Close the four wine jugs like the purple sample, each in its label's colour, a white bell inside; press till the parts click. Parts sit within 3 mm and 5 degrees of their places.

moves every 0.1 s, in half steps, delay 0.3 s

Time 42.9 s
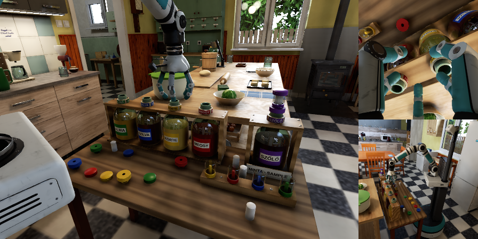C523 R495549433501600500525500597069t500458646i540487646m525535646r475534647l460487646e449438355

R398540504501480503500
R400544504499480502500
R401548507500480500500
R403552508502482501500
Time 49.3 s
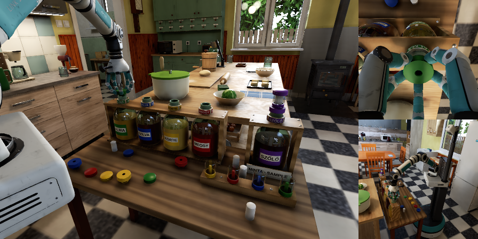C523 R431555478500600500479500598041t500471645i528491645m517524646r484523645l473492645e426458382

R502536496
R499544497i452515455r530457452l547515455
R499544497
R501542498
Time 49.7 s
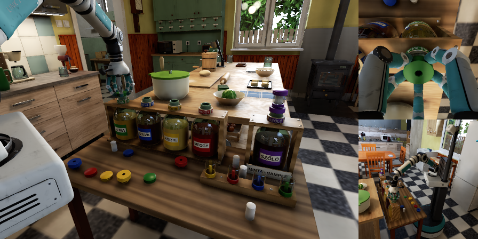C523 R430557478500600501479499598041t500472645i528491645m517524645r484523645l474492645e426460382

R501530498
R502516496
R502504496
R500496496
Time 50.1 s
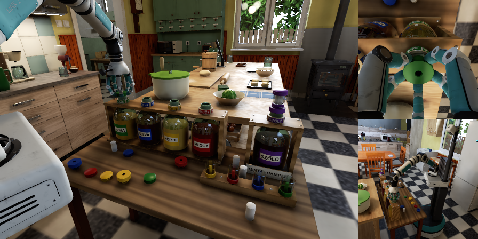C523 R430558478500600501479499598041t500471644i528491645m517523645r484522645l474491644e426460383

R500494496
hold
hold
hold
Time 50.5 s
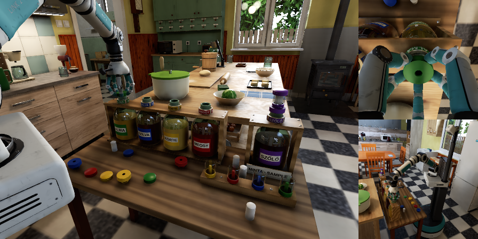C523 R430557478500600500478500598041t500471644i528491645m517523645r484522645l473491645e426460382

R501492498
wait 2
R499494497t500522489i470509483m481474482r519474482l529510483
R499496497t500499500i499500500m500499500r500499500l501500500
Ri499500500m500500501r500500501l501500500
R500496496i500500499m500500499r500500499l500500499
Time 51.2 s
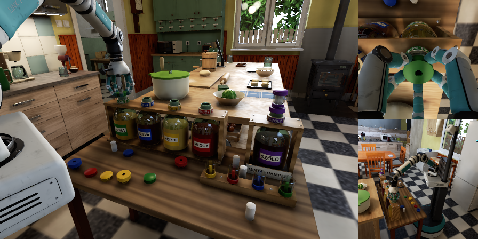C523 R430557478500600500478500598041t500471644i528491645m517523645r484522645l473491645e426459382

R500482496t500501499m500500499r500500499
R499464493t500500499i500500499m500500499l500500499
R486450477t500496499i504499499m502503499r498503499l497499499
R471450457t500490501i509497501m506508500r494509500l490497501
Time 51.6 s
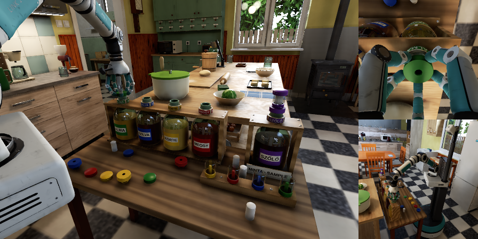C523 R430557478500600500479500598046t500469645i530490646m518526646r482525646l471490646e426459382

R455464437t500490502i509497501m506508501r493509501l490497501
R446484424m505506501r495507501l492498501
R442506418i504499501
R446524420
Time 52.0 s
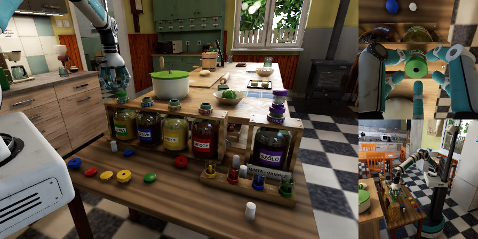C523 R426547472500600500479500598058t500462645i535489645m521530646r479529646l466489645e424452377

R448540425
R452552429
R457562433
R460568437
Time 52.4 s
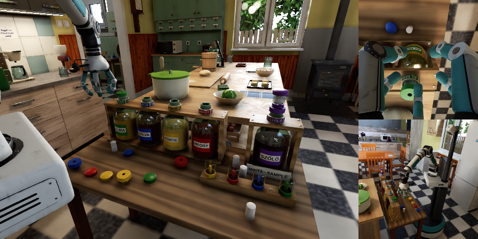C523 R414550455500600500479500598068t500458646i540487646m525534646r475534646l461487646e419441365

R463570440
R465572441
R466574442
R466576442
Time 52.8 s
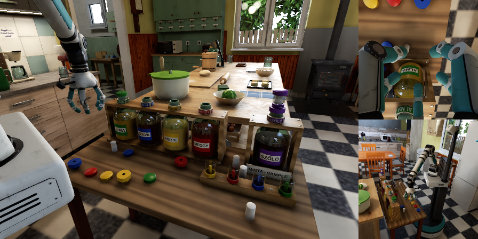C523 R404565442500600500479500598068t500458646i540487647m525534646r475534646l460487646e415438362

R468576443
R470574443
R473568447
R475558452
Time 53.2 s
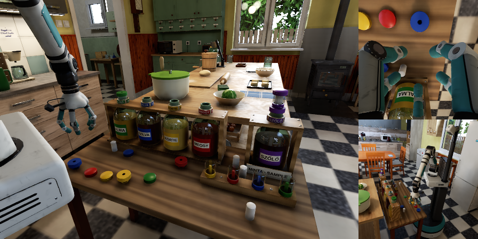C523 R396581429500600500479500598068t500458646i540487647m525534646r475534646l460487646e411440364

R481542463
R488528473
R496514485
hold
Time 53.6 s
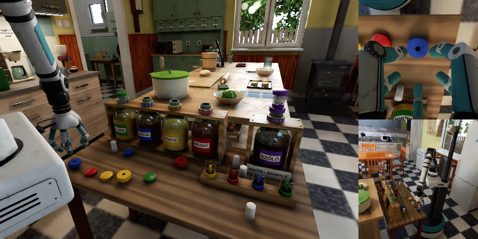C523 R391596419500600500479500598068t500458646i540487647m525534646r475534646l460487646e405445368

hold
hold
hold
R501520498t500501500i498500500m499499500r501499500l501500500
R501544498t500504500i495501500m497496500r503496500l504501500
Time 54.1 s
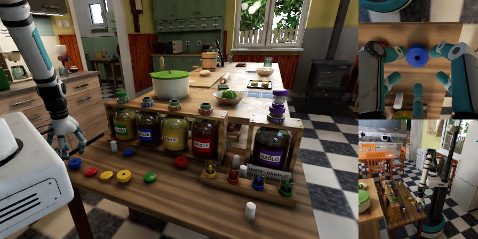C523 R389599416500600500479500598068t500458646i540487647m525534646r475534646l460487646e404447369

R503552499
R503546499t500504500i495502500m497496500
R501532498t500504500i495502500m497496500r503497500l504501500
R502518496t500504500i495502500m497496500r503497500
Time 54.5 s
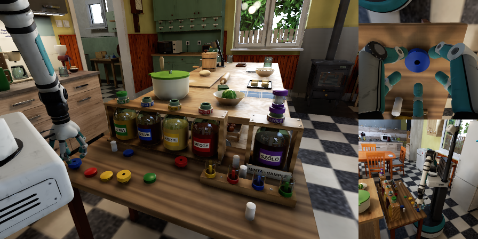C523 R389605416500600500479500598063t500460646i538488647m523532646r477532646l462488646e403450372

R501506498t500504500i495501500m497496500r502496500l503501500
Rt500504500i495501500m497496500r502496500l503501500
Rt500504500i495501500m497496500r502496500l503501500
Rt500504500i495502500m497496500r503497500l503501500
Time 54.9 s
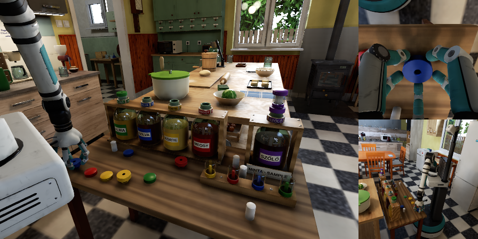C523 R390612416500600500479500598053t500465646i532490647m520527646r480528646l466489646e402455377

Rt500499500i500501500m499500500r500501500l504501501
Rt500508497i488504495m493490495r508490495l511504496
R501496498t500525487i466511478m479471478r521471479l533511480
R504482500t500538474i452515457m471459458r530459459l547515460
R511462505t500540471i450517451m469458452r530458454l549516455
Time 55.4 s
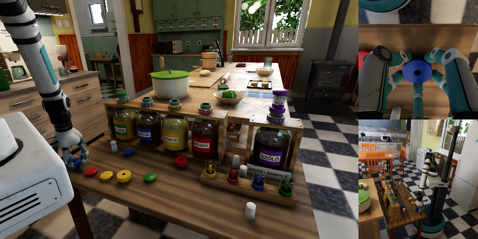C523 R390612417500600500479500598047t500468647i529491647m518525647r481526647l469490647e402456377

R527442514t500539471l548515456
R542430525t500538472l548514457
R553422534
R559418539
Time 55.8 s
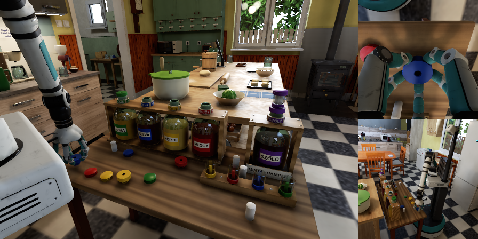C523 R391606418500600500479500598041t500471645i526491646m517522645r484524645l471492645e403453375

R563418541
R565420541
R567420542
R568422545
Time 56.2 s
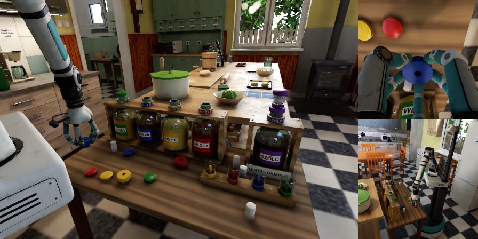C523 R403589425500600500479500598041t500471645i526491646m517522645r484524645l471492645e412444368

R570424546
R570428546
R571430548
R572432549
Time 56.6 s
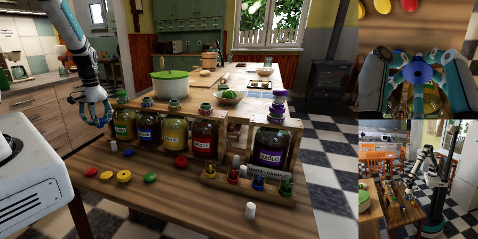C523 R418572435500600500479500598041t500471645i526491646m517522645r484524645l471492645e420439363

R577436549
R579442550r528457455l548513457
R581446550
R582450551
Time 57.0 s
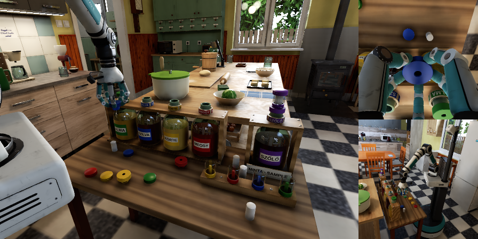C523 R434557446500600500479500598041t500471645i526491646m517522645r484524645l471492645e426438361

R576456546
R566462539
R551472529
R535480520
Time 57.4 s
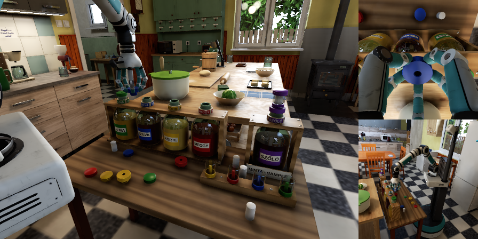C523 R452546458500600500479500598041t500471645i526491646m516523645r483524645l471491645e433442365

R518488510
hold
hold
hold
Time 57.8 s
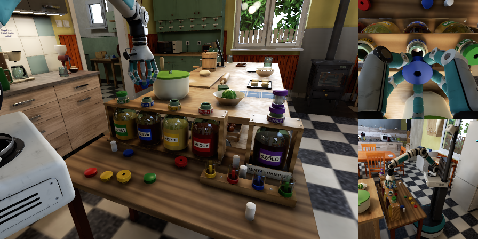C523 R462541464500600500479500598041t500471645i526491646m516523645r483524645l471491645e438447370

R500520496
R500542496
R500550496
R500544496
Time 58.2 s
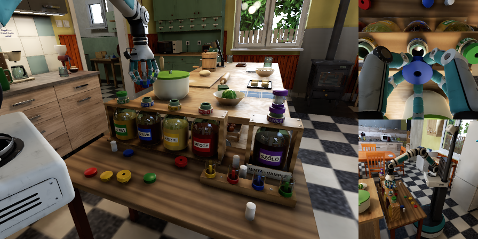C523 R462541465500600500479500598041t500471645i526491646m516523645r483524645l471491645e438447370

R500536496
R500526496
R499522497
R499522497
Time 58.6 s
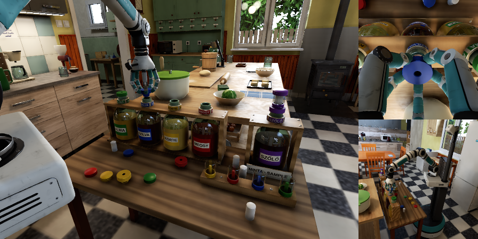C523 R462552464500600500479500598041t500471645i526491646m516523645r483524645l471491645e438450372

R499524497
R502526496
R500536496
R500542496i452516454m470459454r530458455l548515457
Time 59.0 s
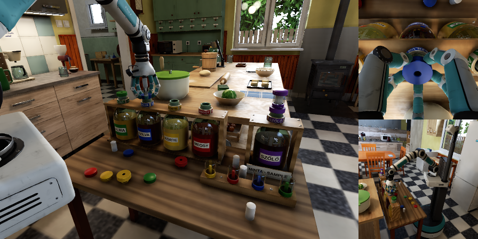C523 R462557464500600500479500598041t500471645i526491645m516523645r483524645l471491645e439451374

R500544496
R500540496
R500528496
R500514496
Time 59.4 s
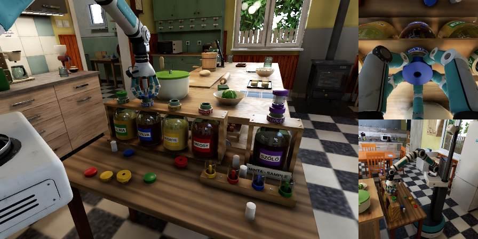C523 R462558464501600501479499598041t500472644i526492645m516523645r483524645l471491645e439452375

R500502496
R500494496
R500492496
hold
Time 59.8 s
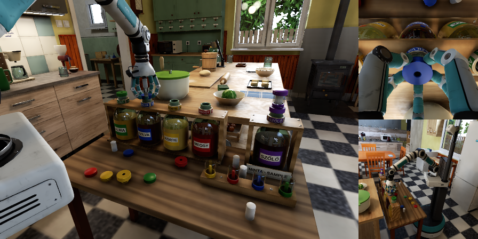C523 R462558464500600500479500598041t500472644i526492645m516523645r483524645l471491645e439452374

hold
R500494496t500521489i470510481m481474481r519474482l530509483
R500498496t500499500i499500500m500499500r500499500l501500500
Ri499500500m500500501r500499500l500500501
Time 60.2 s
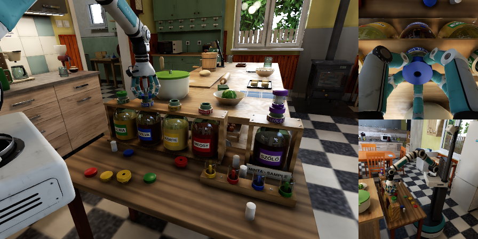C523 R462557464500600500479500598041t500472644i526492645m516523645r483524645l471491645e439451374

R500496496i500500499m499500500r500499500l500500499
R500480496t500500499i500500499m499500499r500499499l501500499
R499462493m500500499r500500499l501500499
R491446470t500495500i504499500m503502499r499502499l497499500
R484448441t500490502i511496501m507508500r495508500l492497501
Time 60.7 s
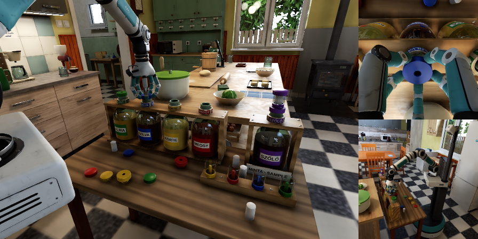C523 R462557464500600500479500598046t500469645i528491646m517525647r481526646l469491646e439451374

R476464415t500490502i511496501m507509501r495508501l492497501
R471488400i508497501r496506501l494497501
R472518398
R475542402l498499500
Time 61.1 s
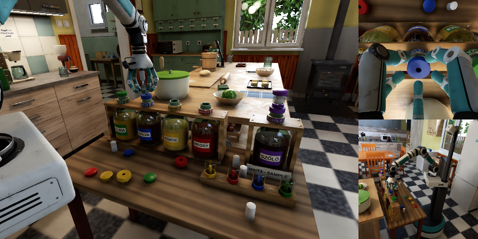C523 R460548458500600500479500598054t500465645i532490646m520527646r479528646l466490646e437444367

R480562411t500499500i501500500
R483572418
R485580424
R485582428
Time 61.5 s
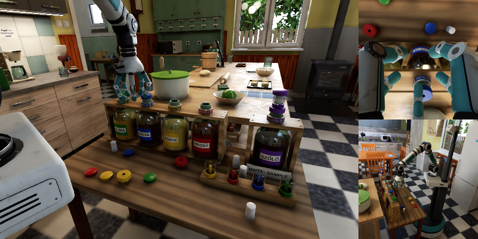C523 R454551437500600500479500598067t500458646i539487647m524534647r476534646l461487647e433433353

R489584430
R489584430
R490584428
R490582428
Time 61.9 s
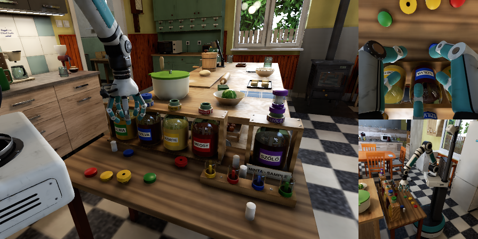C523 R451568420500600500479500598068t500458646i540487647m525534647r476534646l460487646e433432351

R490574432
R491562440
R493546451
R495530465
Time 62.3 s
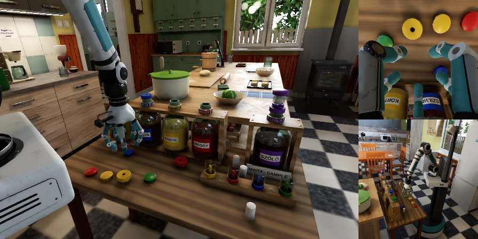C523 R448587405500600500479500598068t500458646i540487647m525534647r476534646l460487646e435436357

R497514481
hold
hold
hold
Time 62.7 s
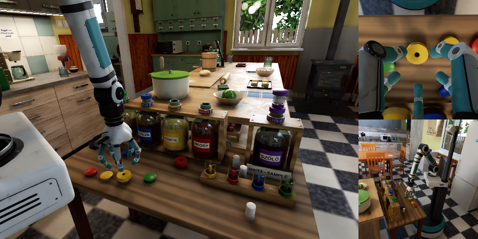C523 R447598395500600500479500598068t500458646i540487647m525534647r476534646l460487646e437440362

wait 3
R500500500
hold
R501498498
hold
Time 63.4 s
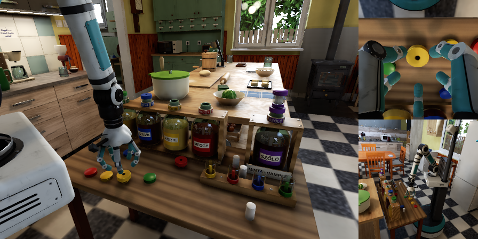C523 R447599394500600500479500598068t500458646i540487647m525534647r476534646l460487646e437440362

R500502496t500501500i498500500m499498500r501499500l501501500
R500522496t500504500i495501500m497496500r502496500l504502500
R502540496m497496500
R501548498t500504500i495502500m497496500r502496500l504501500
R501546498t500504500i495502500m497496500r503496500l504501500
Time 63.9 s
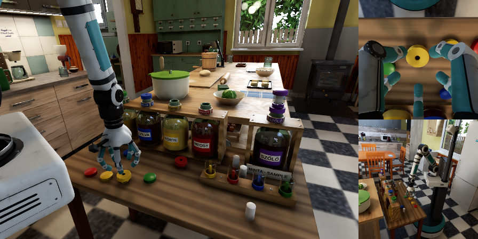C523 R447600394500600500479500598067t500458646i539487647m524533647r476534646l460487646e437440362

R501534498t500504500i495502500m497496500r503496500l504501500
R500518496t500504500i495502500m497496500r503496500l504501500
R500506496t500504500i495502500m497496500r503496500l504501500
Rt500504500i495502500m497496500r503496500l504501500
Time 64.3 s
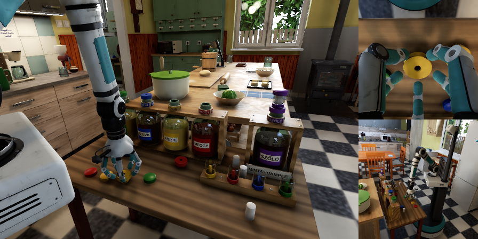C523 R447610394500600500479500598055t500464646i533489647m520528647r479529646l465489646e440448370

Rt500504500i495502500m497496500r503496500l504501500
Rt500499500i498501499m499498499r501499499l501500499
Rt500516492i476508486m486480487r515480487l523508488
Rt500531481i458514468m475465468r526465469l542514470
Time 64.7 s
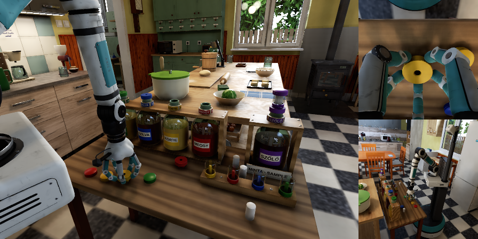C523 R447612394500600500479500598047t500468646i529491647m518525647r481525647l469490647e440450372

R500496500t500540471i450516451m470458452r531458453l550517454
R501482503m470459454
R506464507t500538473i451515453r531459454
R514446519l549516455
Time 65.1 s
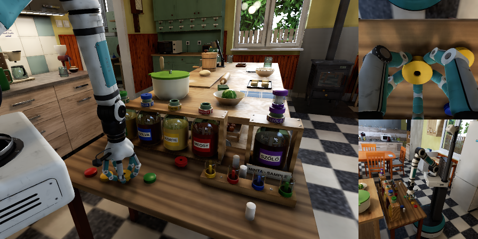C523 R447612394500600500479500598042t500470645i527492646m516522645r482523645l471490645e440450372

R521434531i452515454
R527426542
R532420551
R536418553
